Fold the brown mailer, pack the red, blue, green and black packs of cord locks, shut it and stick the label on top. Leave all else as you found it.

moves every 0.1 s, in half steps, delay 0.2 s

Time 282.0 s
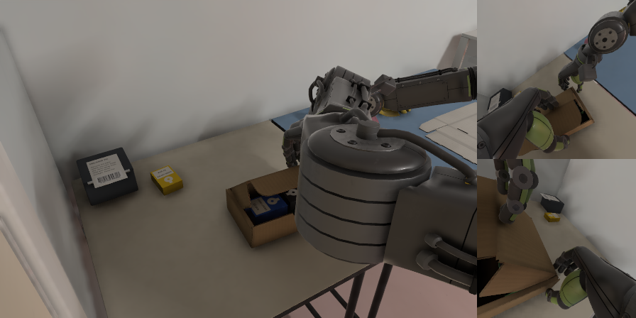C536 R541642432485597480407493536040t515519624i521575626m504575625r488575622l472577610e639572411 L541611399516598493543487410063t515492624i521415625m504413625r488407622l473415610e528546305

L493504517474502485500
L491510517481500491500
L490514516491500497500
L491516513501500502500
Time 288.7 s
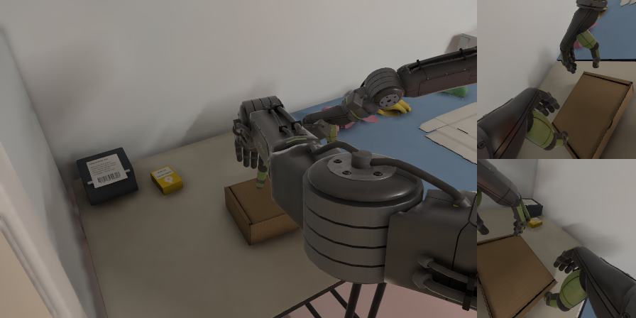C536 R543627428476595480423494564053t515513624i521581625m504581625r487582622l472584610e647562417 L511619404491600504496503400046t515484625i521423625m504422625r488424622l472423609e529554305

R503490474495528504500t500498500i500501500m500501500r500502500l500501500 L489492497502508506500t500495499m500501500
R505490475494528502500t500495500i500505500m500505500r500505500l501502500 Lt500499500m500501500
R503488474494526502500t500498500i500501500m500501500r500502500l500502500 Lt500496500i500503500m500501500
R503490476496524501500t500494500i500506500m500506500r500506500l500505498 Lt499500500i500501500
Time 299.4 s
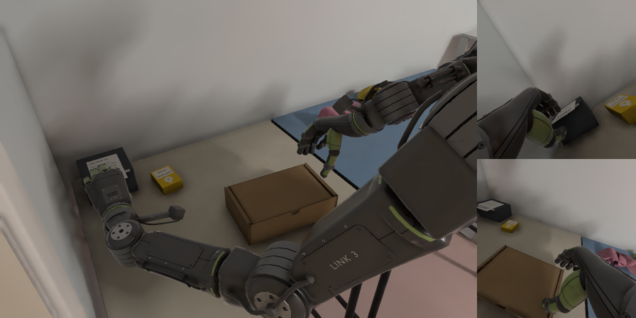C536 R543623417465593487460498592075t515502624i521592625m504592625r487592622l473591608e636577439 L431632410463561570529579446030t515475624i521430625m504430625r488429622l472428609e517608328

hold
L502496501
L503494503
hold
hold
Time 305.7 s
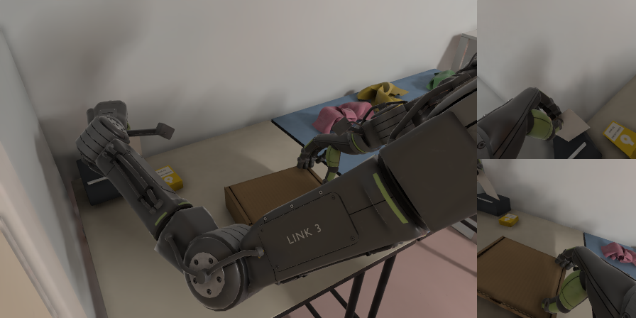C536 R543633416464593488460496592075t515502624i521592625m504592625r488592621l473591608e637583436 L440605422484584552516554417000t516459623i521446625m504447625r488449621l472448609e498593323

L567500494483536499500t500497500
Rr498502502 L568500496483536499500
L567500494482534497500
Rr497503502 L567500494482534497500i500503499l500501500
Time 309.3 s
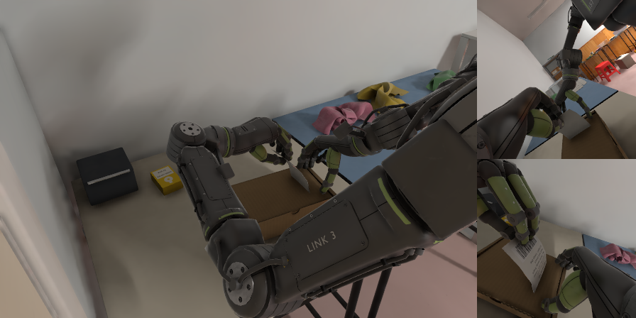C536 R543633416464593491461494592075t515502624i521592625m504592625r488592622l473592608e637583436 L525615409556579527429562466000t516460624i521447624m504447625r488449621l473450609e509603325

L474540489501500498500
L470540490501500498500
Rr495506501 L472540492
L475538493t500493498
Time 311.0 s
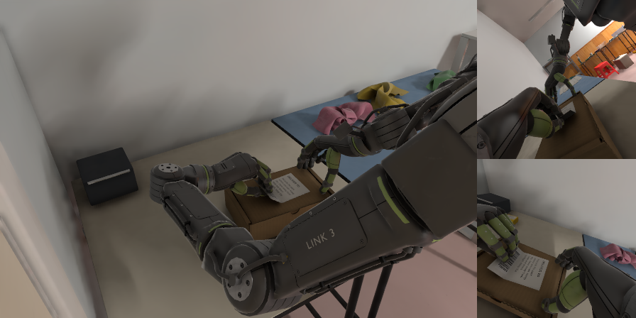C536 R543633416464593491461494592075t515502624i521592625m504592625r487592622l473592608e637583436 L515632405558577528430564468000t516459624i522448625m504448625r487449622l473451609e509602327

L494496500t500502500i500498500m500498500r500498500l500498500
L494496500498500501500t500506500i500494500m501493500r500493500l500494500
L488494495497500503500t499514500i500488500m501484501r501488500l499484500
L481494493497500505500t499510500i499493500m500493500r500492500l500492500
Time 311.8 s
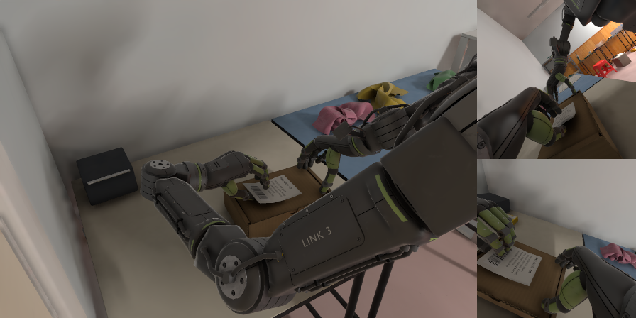C536 R543634416464593491461494592075t515502624i521592625m504592625r487596622l473592608e637583436 L511630403555579526428561466025t515474624i521435625m504434625r487436622l473436609e507600326

L498480501491500519500t500506500
Rr499498501 L515474508489500524500t501501500
Rr499497501 L532478515484500530500t501498500
L546486519483498534500t501496501
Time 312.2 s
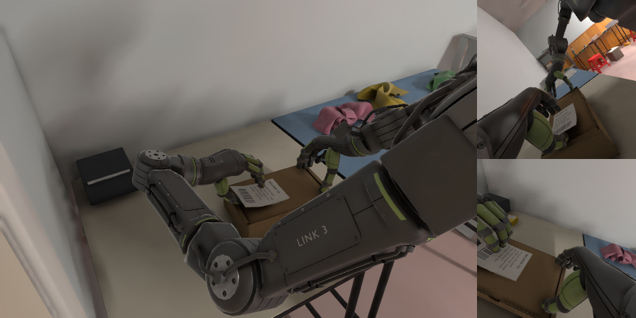C536 R543634416463593491461494592075t515502624i521592625m505591625r486596621l473592608e637583436 L508628402547586522422552464044t514487623i521428625m504428625r487427622l472426609e504599324

Rr499496501 L558498526483498534500t501496501
Rm498502502r499495501 L563510529483500532500t500496501
Rr500495501 L564516531485500532500t500496500
Rr500494501 L556522525486500529500t500496500
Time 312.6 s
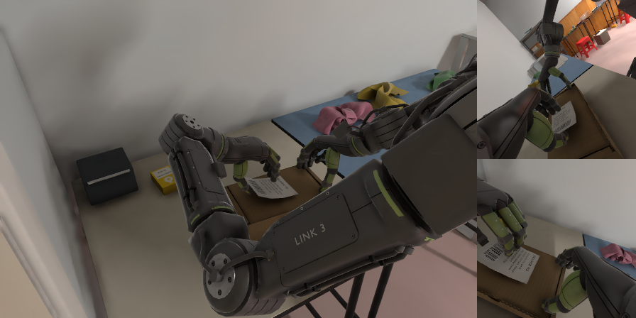C536 R543634416463593490461494592075t515502624i521592625m505591625r487595622l473592608e637583436 L516626405524596511413527459041t515484624i521428625m504427625r487427622l472425609e504598324

L536528516490500522500
Rr500494500 L517534507493500512500
L499536496497500505500t500495500
Rm498503501r501494500 L484532490498502501500t500491501
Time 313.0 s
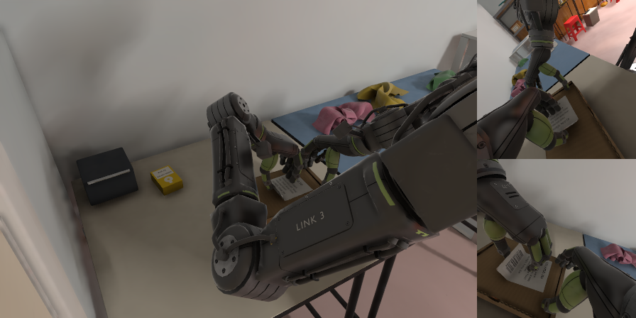C536 R543634417463592490460494592075t515502624i521592625m505591625r487595622l473592608e637583436 L525630410503600502410503457040t515483624i521428625m504427625r487427622l472425609e506599330

Rm498503502r501494500 L475522487t501487500
L471512486t501492500i500501500m500501500r500504500l500504500
L471512486t501489498i500506499m500505500r500506500l500506500
Rr500497501 L473512487t501486496i499511498m500507499
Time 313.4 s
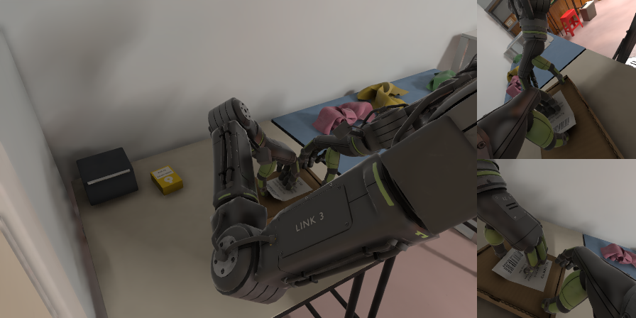C536 R543634416463592490460494592075t515502624i521592625m505592625r487591621l473593608e637583436 L522634408500600501409500458038t515480625i521427625m504426625r487427622l472425609e505598328

Rm496503501 Lt500495498i499508498m500505499
Rr500498501 L487510491t499500500i500507500m500507500r500506500l500506500
Lt499506502i500503501m500505501r500506500
Rr500499501 Lt499507502i500502501r500505500l500505500
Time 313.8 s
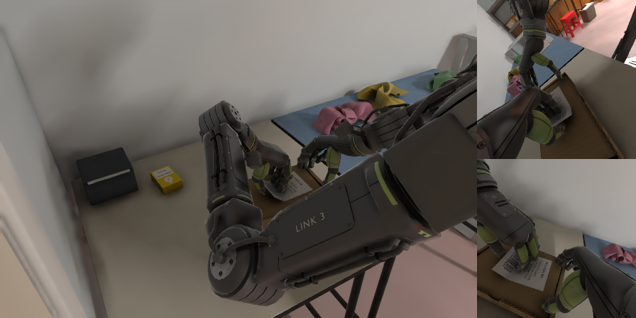C536 R543634416463592490460494592075t515502624i521592625m505592625r488590622l473593608e637583436 L519634407500600501409501458017t517465621i521435624m504431624r487433622l472431609e504598327

Rm496502501 Lt499507502i500494501m500494501r500495500l500495500
L492510494i500503500m500502500r500503500l500503500
Rr500499500 Lt500503500i500503500
Rr501500500 L493506496t500503500i500501500m500501500r500501500l500501500
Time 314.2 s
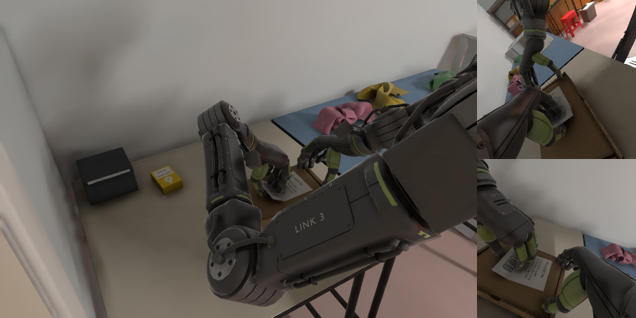C536 R543634416463592490460494592075t515502624i521592625m505592625r487591622l473593608e637583436 L519634407500600501410501457023t515472624i521434625m504434625r487437622l472435610e504598327

L491504497t500504500i501497500m500497500r500492500l500492500
L491502497t500511500i501487500m500491500r500485500l501486500
Rr501501501 L493500498i500486500m500490500l500487500
L496498499t500507500i500487500m500488500r500489500l500489499
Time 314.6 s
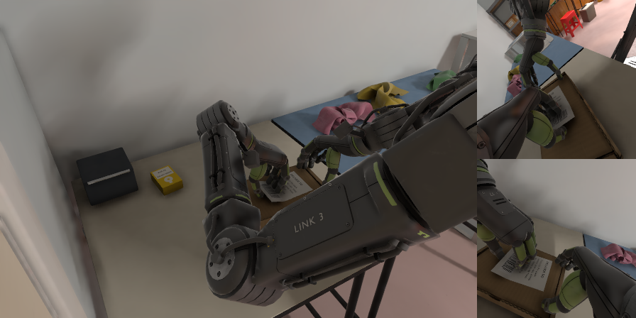C536 R543634416463592490460494592075t515502624i521592625m504592625r487591621l473593608e637583436 L518634407500600501409500458028t515476624i521433625m504432625r487437622l472435610e504598327

L496496499i500492500m500491501
Rm496501501r501502501 Li500499500
Li500502500m500501500
Rr501502500 Li500503500
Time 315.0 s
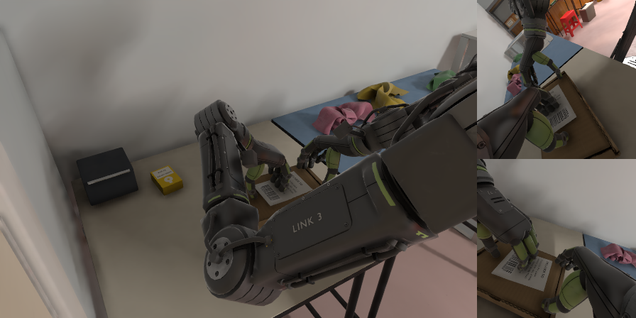C536 R543634416463592490461494592075t515502624i521592625m504592625r487591622l473593608e637583436 L517634406500600500409500458052t515485624i521418625m504419625r487422622l472420609e504597327

Rr501503500 Lm500503500
R504516499r500503500 L501500502
R506506498r500504500 L503498503
R510492499494500495500m499499501r499504500 L507496504r500502500l500502500
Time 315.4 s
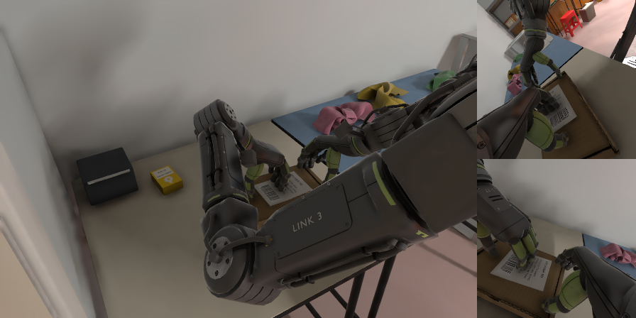C536 R543634416463593490461494592076t515502624i521592625m502593625r489591622l473593608e637583436 L517633406500600500409500458051t515486624i521420625m504420625r487421622l472419609e504597327

R521470502499498490500 L512494505t500494500i500503500m500502500
R537446503506498486500m500498500r499499500 L517494507501500498500t500495501i500505500m500505500r500504500l500504500
R553434503512496479500m501499499e500452527 L524494509i500505500
R563436501518494471500m502499499e494446527 L529496512t500493499i500504499m500503499r500505500l500504500
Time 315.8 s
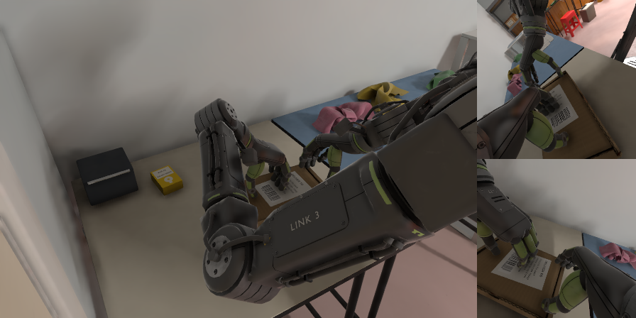C536 R545632417467594490460496592076t515502624i521592625m501593626r488594622l473593608e638581437 L518633407500600500409500458049t515485624i521421625m504421626r487422622l472420609e504597328

R563440501520494469500r500499500e492450521 L534498515502500499500t500497500i500504500m500503500
R559444501518494471500e490456516 L534502515t500492499i500504500m500503500
R545458503514496479500m501500500e493466511 L526510511t500501500i500501500
R530474501510496486500 L517512507t500498500m499500500
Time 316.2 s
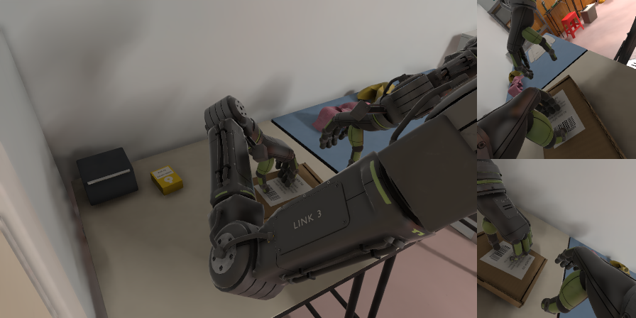C536 R558619418485599500456493590075t515502624i521592625m503592625r487593622l473593608e637571442 L523633410502600501409502458036t515478624i521427625m504426625r487427622l472424609e506598330

R515486500506498492500 L507512502t500501500i500499500m500499500r500499500
L504514499499500498500t499503500i500497500m500497500r500497500l500498500
Lt499504500i500496500m500496500r500496500l500496500
Lt499505500m500496500
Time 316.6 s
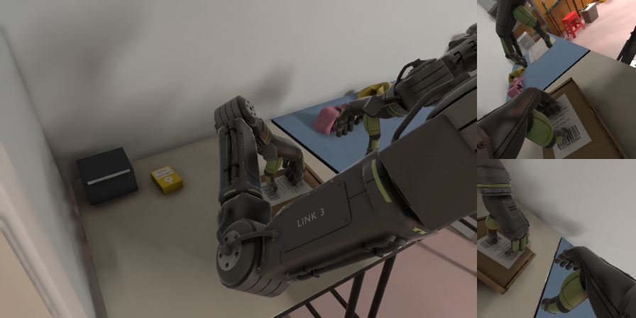C536 R565612418496600508453491588075t515502624i521592625m504592625r487593622l473593608e636566444 L527634412501600501410502457035t516478624i521428625m504428625r487428622l472425609e507599331

L501514498r500498500
Lt499508501i500496501m500494501r500496500l500497500
Lt498508501m500493501
Lt498509501m500493501
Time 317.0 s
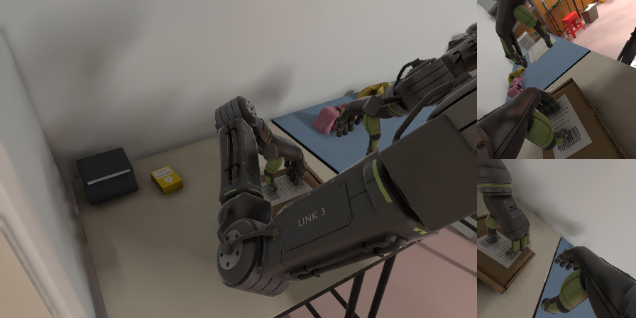C536 R565613418496600508453491588075t515502624i521592625m504592625r487593622l473593608e636566444 L527634412502600501410502457041t516480623i521424625m504425625r487424622l472421609e507599332

Lt498509501i500499500
Lt498513501i500496500m500493501r500497500l500497500
Lt497514501
Lt497514500m500495500
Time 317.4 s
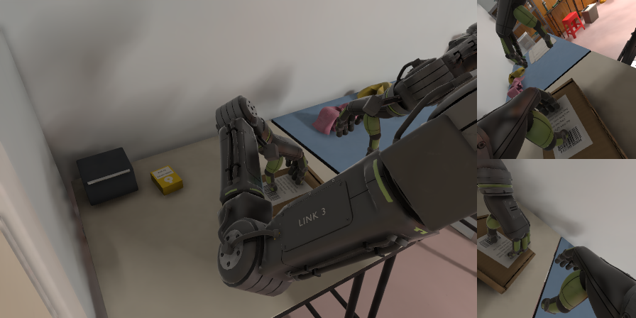C536 R565612418496600508453491588075t515502624i521592625m504592625r487593622l473593608e636566444 L528634412502600501410502457046t516482624i521421626m504420625r487420622l472419609e508599332

Lt497514500
Lt497516500i500497500m500496500r500497500l500497500
Lt498515499
Lt498516499i500495500m500495500r500495500l501497501
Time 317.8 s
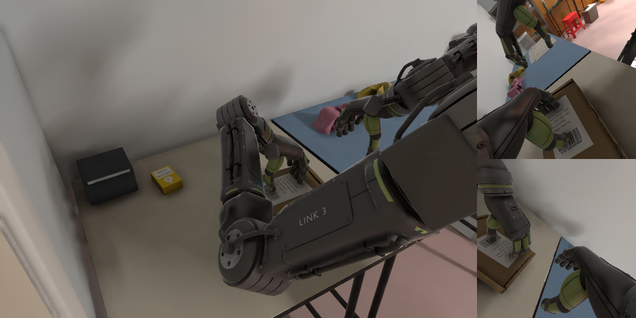C536 R565613418496600508453491588075t515502624i521592625m504592625r487593622l473593608e636566444 L528634413502600501410502457058t515489624i521418626m504414625r487418622l472416609e508599332

Lt499514498m500497500
Lt499513498i500494500m500493500r500494500l500494499
Lt500508498
Lt500503499i500496499m500494500
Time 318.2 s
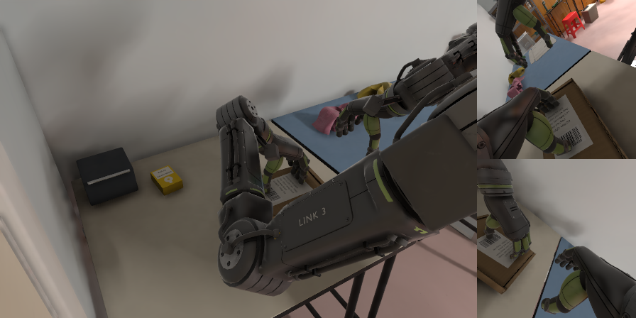C536 R565613418496600508453491588075t515502624i521592625m504592625r487593622l473593608e636566444 L528634413502600501410502457075t514502624i521413626m504411625r487413622l473412609e508599332

Lt501493502i499500500m500500501
Lt502484503i500504500m500503501
Lt502477503i500508500m500505501
Lt502477502i500508500
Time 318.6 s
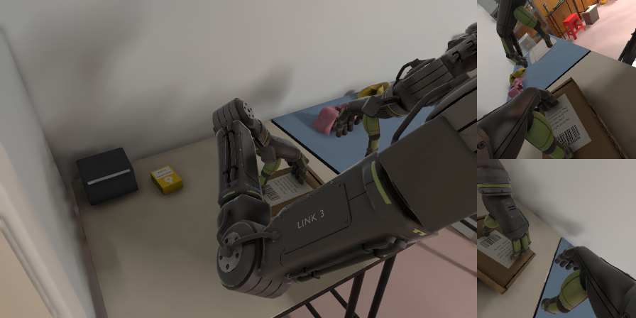C536 R565613418496600508453491588075t515502624i521592625m504592625r487593622l473593608e636566444 L527634412503600502410504457085t513509623i521409625m504408624r487409622l473408608e508600331

Lm500506501r500506500l500505501
Lt501481502i500503501l500505501
Lt501484501i500501500m500505500
Lt501486501m500504500
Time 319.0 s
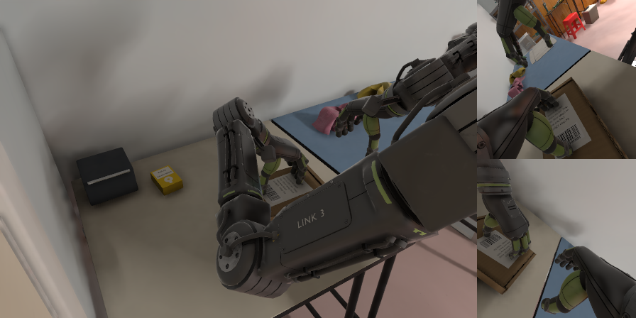C536 R565612418496600508453491588075t515502624i521592625m504592625r487593622l473593608e636566444 L527634412503600502410503457078t514505624i521415625m504409625r487410622l473410609e507599331

R504500501 Li500499500
R505500503 Lt501489502
Lt501491502i500498500m500501501
Lt501493501i500497500
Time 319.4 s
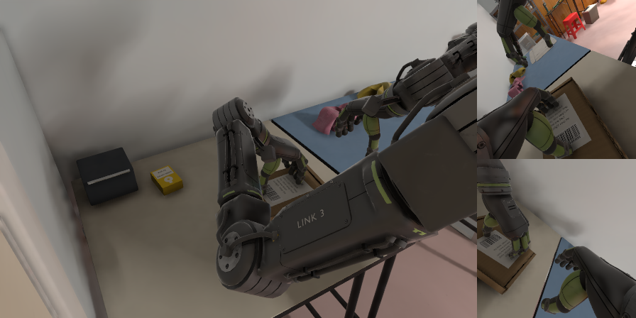C536 R565613418496600508453491588075t515502624i521592625m504592625r487593622l473593608e636566444 L527634412503600502410503457077t514505624i521415625m504411624r487414622l473417611e507599331

hold
Lt501491501
L505506496
L508498498t501492502
L503478495t501492501
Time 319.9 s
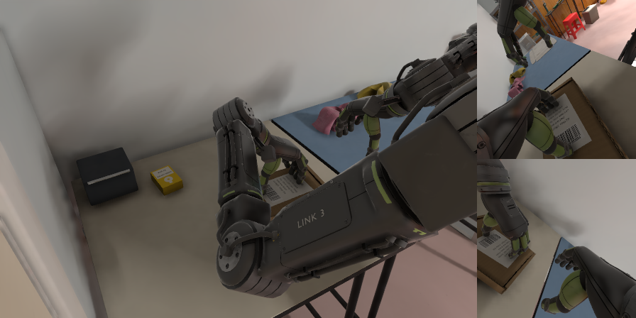C536 R565613419496600508453491588075t515502624i521592625m504592625r487593622l473593608e636566444 L527634412503600502410503457078t514505624i521414626m504411625r487414622l473417611e507599331

L495454491499496502500t501492501i500501500
L483432486501490502500t500492500r500494500l499490497
L471424480500484500500t500501499i500496500m500497500l500493498
L471436480499486498500l499493498
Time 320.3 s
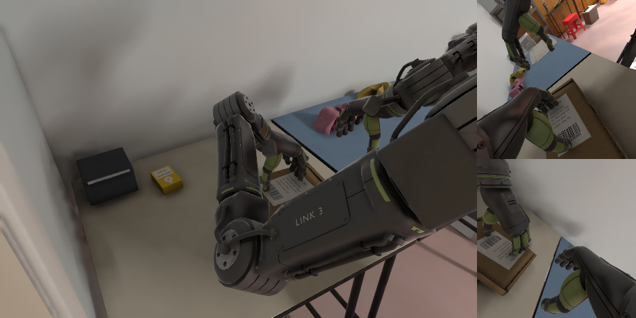C536 R565613419496600508453491588075t515502624i521592625m504592625r487593622l473593608e636566444 L527630412502600501410502457070t515497625i521412626m504411625r487414622l473417611e506598331

L486466488l499497499
L497490497500498500500
hold
L502498499
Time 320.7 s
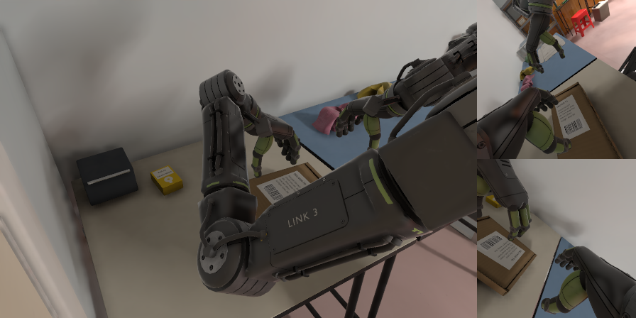C536 R565613418496600508453491588075t515502624i521592625m504592625r487593622l473593608e636566444 L521618408503600501414503449074t515497624i521409626m504409625r487409622l472408608e502595328

L498486494500498500500
R501498498 L490472488500494500500
L485462484500490500500
R501498498 L482460483500490500500
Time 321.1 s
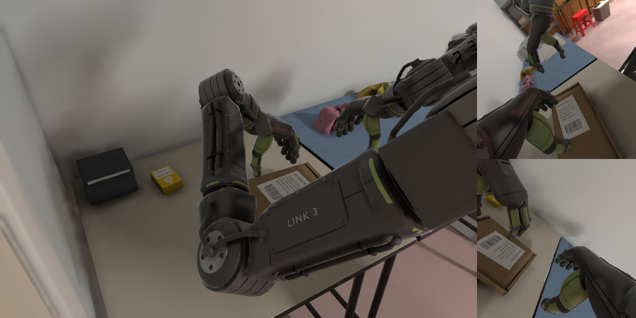C536 R565613419496600508453491588075t515502624i521592625m504592625r487593622l473593608e636566444 L521617408503600501415503448074t515498624i521409626m504409625r487409622l472407608e502595328

L483462486502490499500
L486466488502492499500
R502498499 L491478492500494500500
hold
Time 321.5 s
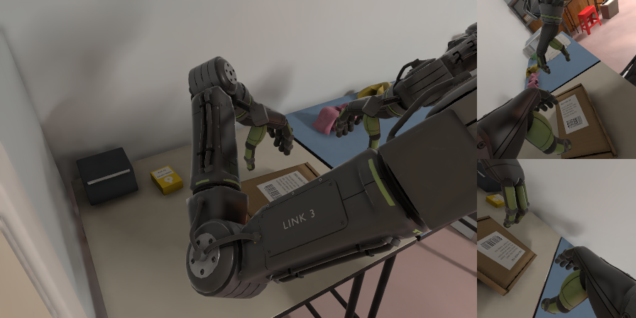C536 R565613418496600508453491588075t515502624i521592625m504592625r487593622l473593608e636566444 L517609405503600502419504442074t515498624i521409626m504409625r487409622l472407608e499592325

L502496499
hold
hold
hold
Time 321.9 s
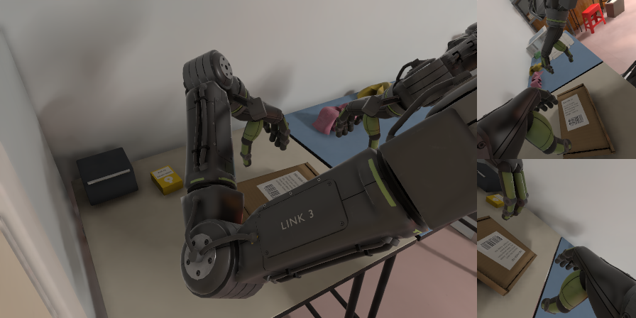C536 R565613418496600508453491588075t515502624i521592625m504592625r487593622l473593608e636566444 L515606404503600502420504440074t515498624i521409626m504409625r487409622l472407608e498591325

L503498497
R501498498 L505496496
L505496496
hold
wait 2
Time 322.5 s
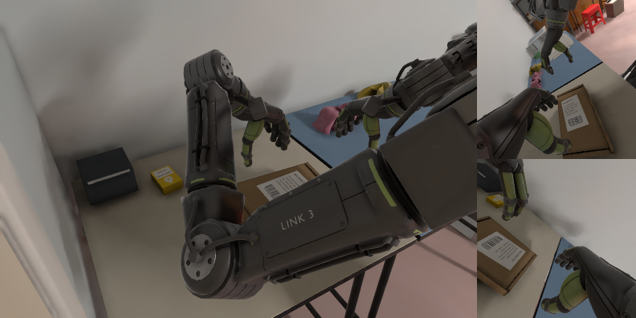C536 R565613418496600508453491588075t515502624i521592625m504592625r487593622l473593608e636566443 L516606404503600502420504440074t515498624i521409626m504409625r487409622l472407608e498591324

hold
hold
hold
hold
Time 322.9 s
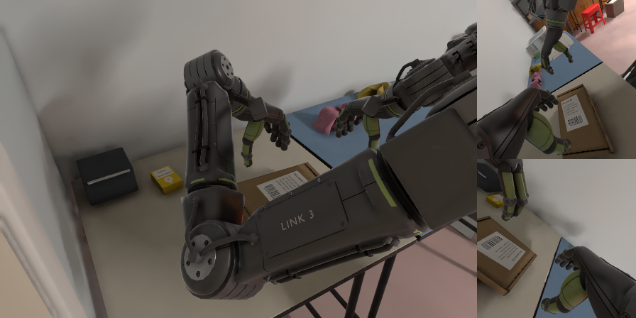C536 R565613418496600508453491588075t515502624i521592625m504592625r487593622l473593608e636566443 L516606404503600502420504440074t515498624i521409626m504409625r487409622l472407608e498591324

hold
hold
hold
hold
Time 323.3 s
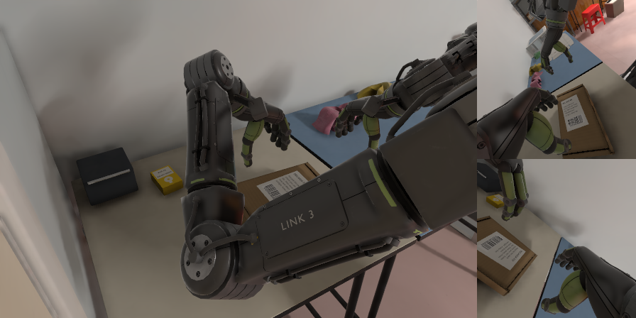C536 R565613418496600508453491588075t515502624i521592625m504592625r487593622l473593608e636566443 L516606404503600502420504440074t515498624i521409626m504409625r487409622l472407608e498591324

done
